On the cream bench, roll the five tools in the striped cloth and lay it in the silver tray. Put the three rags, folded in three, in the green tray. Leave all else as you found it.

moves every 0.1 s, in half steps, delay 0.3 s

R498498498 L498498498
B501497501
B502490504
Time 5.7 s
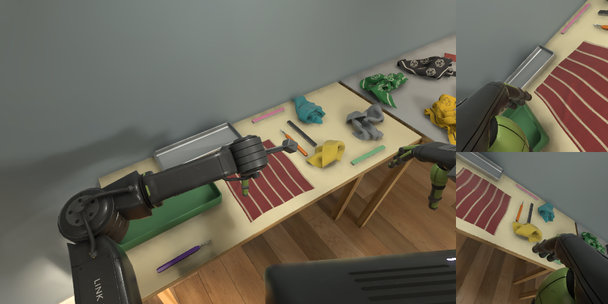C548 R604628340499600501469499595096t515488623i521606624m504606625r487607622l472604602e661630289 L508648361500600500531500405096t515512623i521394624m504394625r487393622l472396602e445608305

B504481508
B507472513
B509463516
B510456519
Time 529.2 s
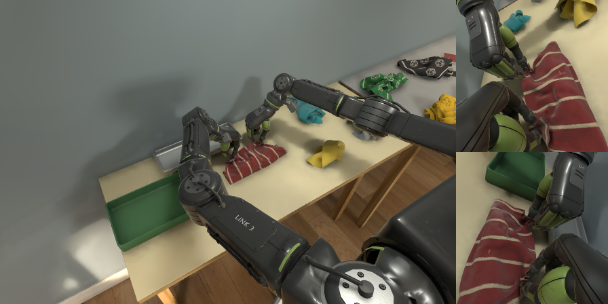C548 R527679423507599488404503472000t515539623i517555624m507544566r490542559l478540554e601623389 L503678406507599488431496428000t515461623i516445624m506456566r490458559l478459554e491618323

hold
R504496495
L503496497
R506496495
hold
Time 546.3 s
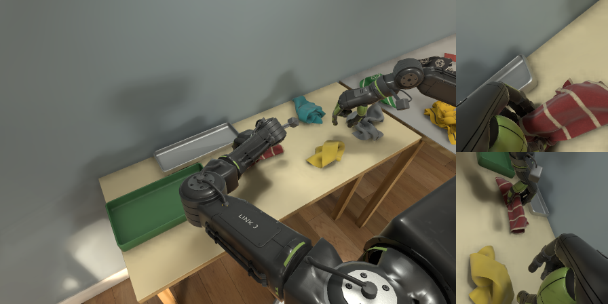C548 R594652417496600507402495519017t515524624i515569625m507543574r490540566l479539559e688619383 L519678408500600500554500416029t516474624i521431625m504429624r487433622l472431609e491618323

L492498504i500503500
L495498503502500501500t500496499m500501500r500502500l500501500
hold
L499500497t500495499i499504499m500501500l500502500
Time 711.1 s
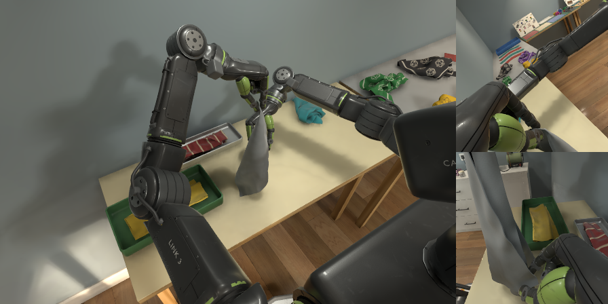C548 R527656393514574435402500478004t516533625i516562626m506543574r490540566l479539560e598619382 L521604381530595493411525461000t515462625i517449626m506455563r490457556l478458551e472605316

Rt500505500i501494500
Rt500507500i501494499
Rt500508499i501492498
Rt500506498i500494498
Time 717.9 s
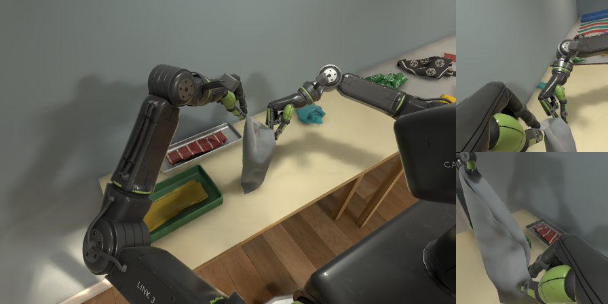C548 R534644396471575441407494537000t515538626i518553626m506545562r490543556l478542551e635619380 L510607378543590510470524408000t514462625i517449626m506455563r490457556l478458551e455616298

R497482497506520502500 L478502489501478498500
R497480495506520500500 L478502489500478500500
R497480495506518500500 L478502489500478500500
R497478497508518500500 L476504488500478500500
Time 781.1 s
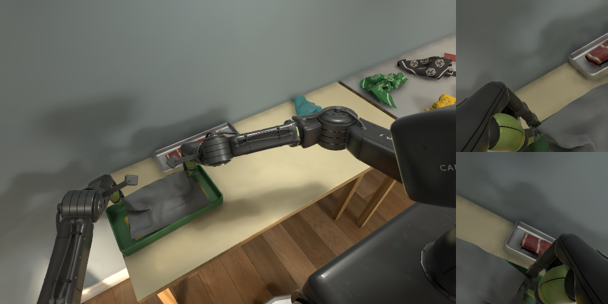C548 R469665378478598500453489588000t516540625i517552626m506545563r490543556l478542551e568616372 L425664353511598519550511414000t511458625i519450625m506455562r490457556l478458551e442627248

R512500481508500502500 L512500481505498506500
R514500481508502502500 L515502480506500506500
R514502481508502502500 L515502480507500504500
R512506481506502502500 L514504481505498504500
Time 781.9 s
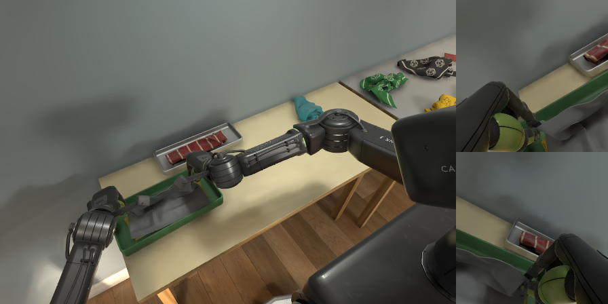C548 R474666371474596511456478587000t516540625i517552626m506545563r490543556l478541551e570618372 L429665346503596528551523417000t511459625i519450625m506455562r490457556l478458551e443624236

R511514485502502501500 L512514483501498503500
R511514485504502501500e497506495 L511514485501498503500
R511514487e497502497 L511514487502500501500
R508514488e499508496 L510514488
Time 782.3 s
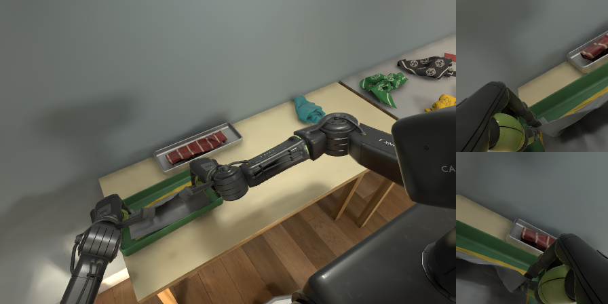C548 R476669367472595514457474586000t516540625i517552626m506545563r490543556l478541551e570621372 L431668342502595531551526418000t511459625i519450625m506455562r490457556l478458551e444624231

R507514490e499512496 L509514490
R507512492 L507510492
R506510494 L506508494
R504504495 L504504495
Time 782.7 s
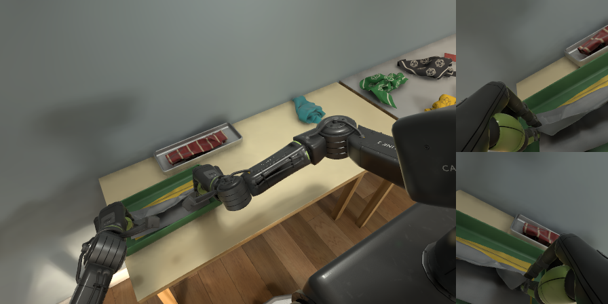C548 R477673364472595516457473586000t516540625i517552626m506545563r490543556l478541551e570622371 L433672339501595532551527418000t511459625i519450625m506455562r490457556l478458551e445624228

L503502499
hold
hold
hold
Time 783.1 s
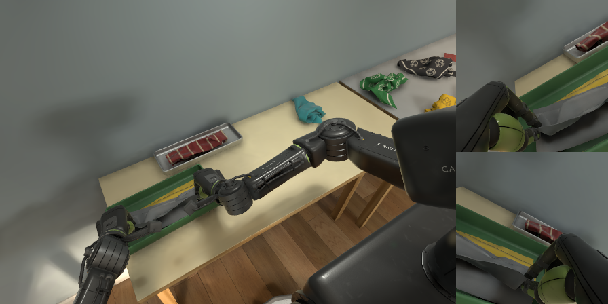C548 R478675363472595516457473586000t516540625i517552626m506545563r490543556l478542551e570624370 L434674338501595532551527418000t511459625i519450625m506455562r490457556l478458551e445624227

hold
Rt500508497i500493497m500499502r500500502l500500501 Lt505491497i500508497m500501502r500501502l500501501
Rt500498499i499503500m500499506r500498506l500499503 L503496499t504502499i498496500m500501506r500502505l501502503
Rt500491499i498512500m500499510r500498505l500499505 Lt504511500i497486501m500503509r500501506l500501505
Rt500489500i498512500m500499509r500498507l501499504 Lt505512500i497485500m500501508r500501504l501502507
Rm500498504 Lt503510500i497488499m500500506
Rt500496500i500504500m500500502r500500504l500500502 Lt500504500i498495500m500500502r500500502
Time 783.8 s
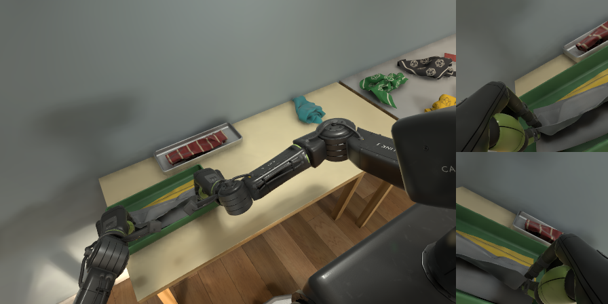C548 R478675363472595516457473586000t515540625i516552626m506544564r490543557l478541552e570624370 L434674338501595532551527418000t511459625i519450625m506456564r490457557l478459552e445624227

Rl500500502 Li499499500m500499502r500500502
Lr500500502
R504494499 L503494499r500500502
Rl501499501
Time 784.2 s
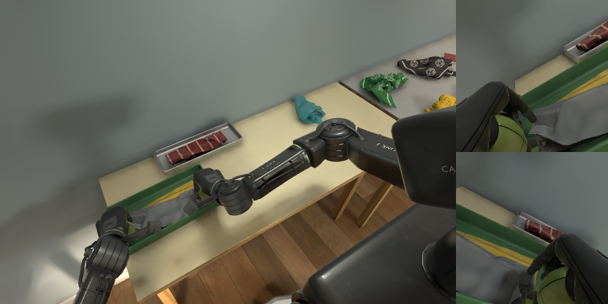C548 R478675363472595516457473586009t515529624i515564626m507543574r490540565l478540557e570624370 L433674338501595532551527418010t515471624i515435625m506457574r490459563l479461559e445624227

R503492499 L504492499r500501501
R503492499 L504492499r500501501
R503492497l500500501 L503492497
L503492497
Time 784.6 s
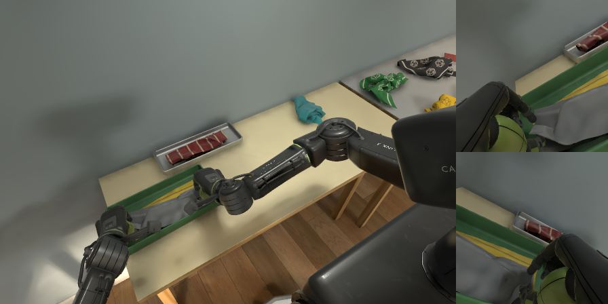C548 R478674363472595516457473586010t515529624i516565626m507543574r490540566l478540559e570624370 L434673338501595532551527418010t515471624i515435625m507456575r490459565l479461559e445624227

R503496499
hold
hold
hold
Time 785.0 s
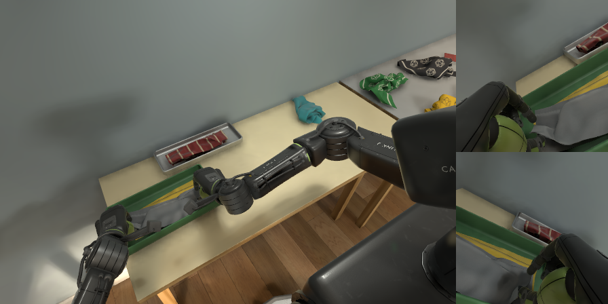C548 R478673363472595516457473586010t515529624i516565626m507543574r490540566l478539560e570624371 L434672338501595532551527418010t515471624i515435625m507456575r490460566l479461559e445623226

hold
hold
R503498499
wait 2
R505494497 L501494496
R509490499 L500490494
R513486500 L499486491
R513482498 L499482489
R513476498 L499476489
R515474500 L497472489
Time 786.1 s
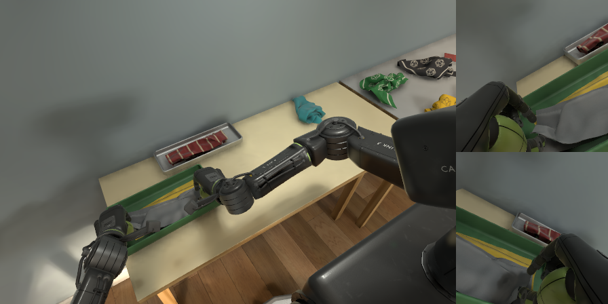C548 R479673363472595516457473586010t515529624i516565626m507543574r490540566l478539560e571623371 L434672337501595532551527418010t515471624i515435625m507456575r490460566l479461559e445622226

R515472500 L497472491
R515470500e505478510 L499470491
R512468502 L498470493
R512468502 L498472493
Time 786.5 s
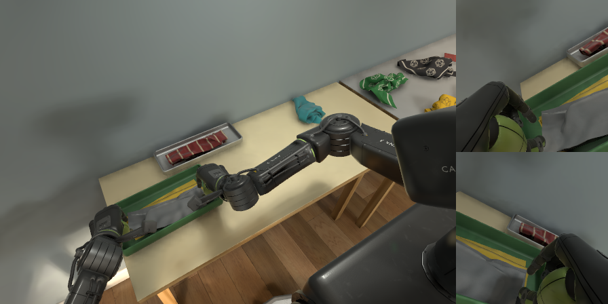C548 R482668363472595516457473586010t515529624i516565626m507543574r490540566l478539560e572622373 L433667335501595532551527418010t515471624i515435625m507456575r490460566l479461559e444618224

R510468501 L500472494
R510470501 L499470496
R508472500 L501472496
R506476500500498500500 L501478498
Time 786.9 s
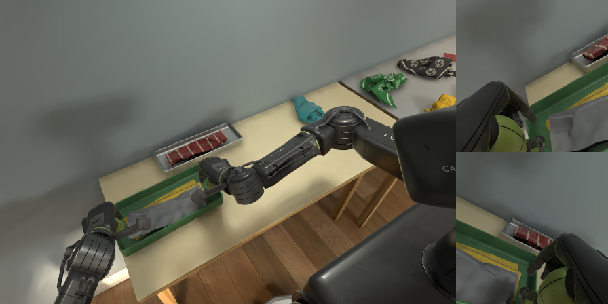C548 R484662363472595516457473586010t515529624i516565626m507543574r490540566l478539560e574618375 L432661333501595532551527418010t515471624i515435625m507456575r490460566l479461559e444613222

R504482499 L501484498
R504486501 L503488499
L503492499
L502494501
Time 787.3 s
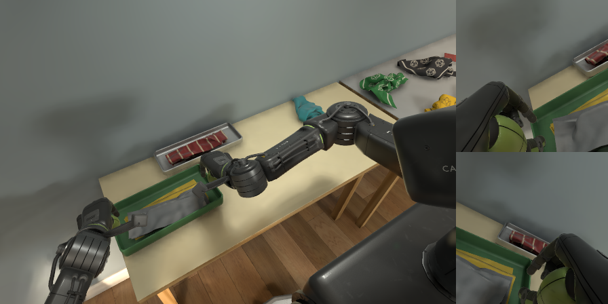C548 R485656363472595516457473586010t515529624i516565626m507543574r490540566l478539560e575615376 L431656333501595532551527418010t515471624i515435625m507456575r490460566l479461559e444611221

hold
hold
R513494506499500502500
R525490514
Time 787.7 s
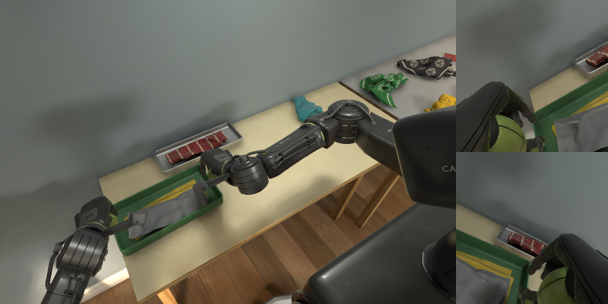C548 R485655363472595515457473586010t515529624i516565626m507543574r490540566l478539560e575614376 L431655333501595532551527418010t515471624i515435625m507456575r490460566l479461559e444610221

R539486523499500504500e538492518
R551484531497500503500e552486523
R563482539497500503500e571488527
R572480546496500505500e586492525 L503498499
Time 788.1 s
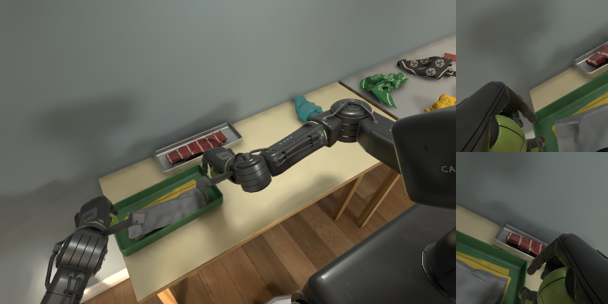C548 R488654365471595515457473586010t515529624i516565626m507543574r490540566l478539560e578614378 L431655333501595532551527418010t515471624i515435625m507456575r490460566l479461559e444610221

R575482547496500505500e592490521
R575482549496500505500e594490513
R575486549496502505500e596490507
R575490549496502505500e598488502
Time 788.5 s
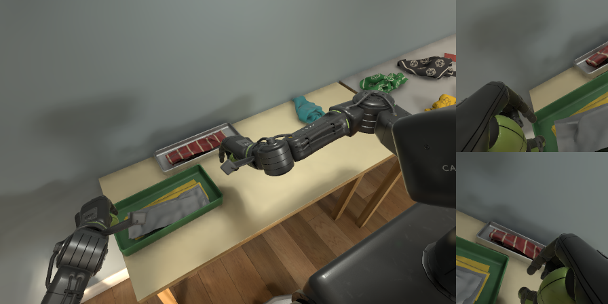C548 R500650373469594513458474587010t515529624i516565626m507543574r490540566l478539560e594612383 L431655333501595532551527418010t515471624i515435625m507456575r490460566l479461559e444610221

R574494551496500505500
R574494551496502505500
R576498551496502505500
R576500553496502505500
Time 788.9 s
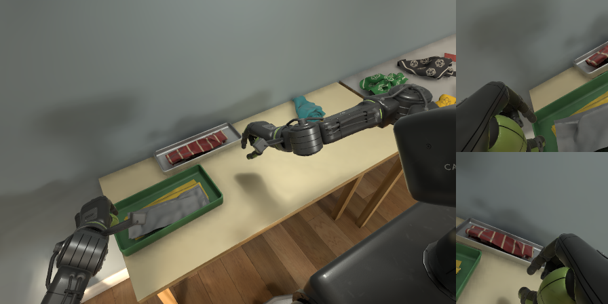C548 R516648384465593511460475588010t515529624i516565626m507543574r490540566l478539560e615610385 L431655333501595532551527418010t515471624i515435625m507456575r490460566l479461559e444610221

R577502556496502505500e587482469
R577504556496504505500
R576502558498504508500
R575504555498504508500
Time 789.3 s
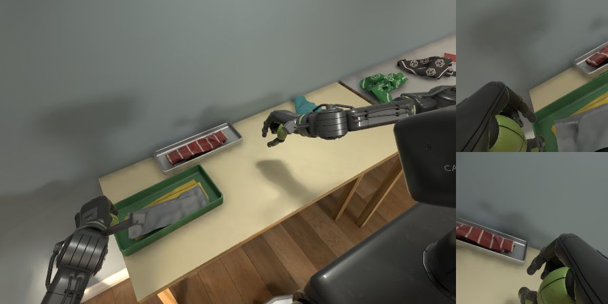C548 R530647394462592509461476589010t515529624i516565626m507543574r490540566l478539560e637609381 L431655333501595532551527418010t515471624i515435625m507456575r490460566l479461559e444610221

R576504558496504505500
R576504558496504505500
R574506557498504508500
R572508556498504508500
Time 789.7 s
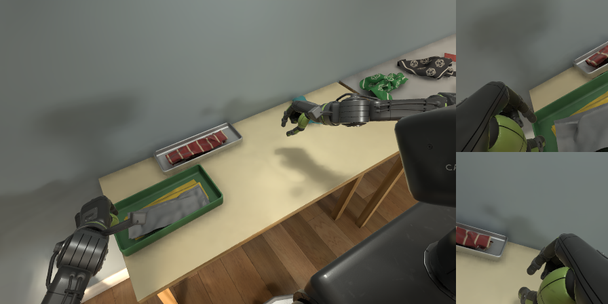C548 R546648407458590507465476590010t515529624i516565626m507543574r490540566l478539560e654606373 L431655333501595532551527418010t515471624i515435625m507456575r490460566l479461559e444610221

R570510558496504505500
R570510558496504505500
R566510556498504506500
R564510556498504506500
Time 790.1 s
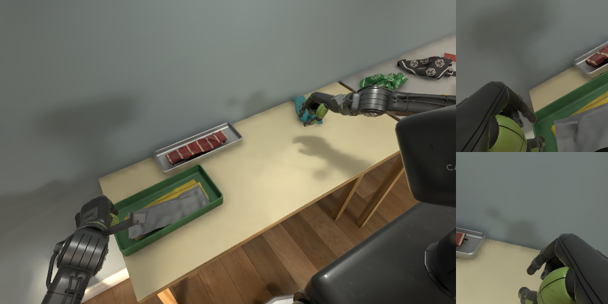C548 R564650422454588506469477592010t515529624i516565626m507543574r490540566l478539560e664603365 L431655333501595532551527418010t515471624i515435625m507456575r490460566l479461559e444610221

R562512555496502505500
R558512554496502505500
R555512553498502506500e496496507
R551516552498502506500
